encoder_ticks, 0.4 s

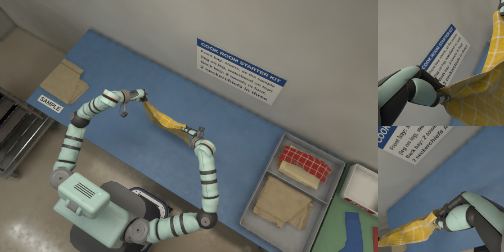R joints 95 74 -60 86 145 -78 133, 551 -160 482, 5 98 -21, 53 -20 -82, 0, tips 13 41 103, 19 44 106, 3 36 104. L joints 92 41 -30 83 96 -106 59, 584 83 492, 23 -11 -97, -86 43 -26, 0, tips 13 -36 105, 19 -41 105, 4 -34 103. Torso joints 286. Base. Camera 203 -425 1707, 28 19 -94, 51 -86 -2
3133,2885,1363,3028,3700,1160,3561,0,13,41,103,19,44,106,3,36,104,3093,2516,1709,2998,3136,839,2718,0,13,-36,105,19,-41,105,4,-34,103,286,0,0,2048

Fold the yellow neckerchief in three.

3139,2867,1347,2979,3798,1102,3626,0,18,70,84,14,17,91,5,28,98,3097,2517,1704,3000,3136,834,2731,0,18,-71,83,14,-17,90,5,-26,97,286,0,0,2048
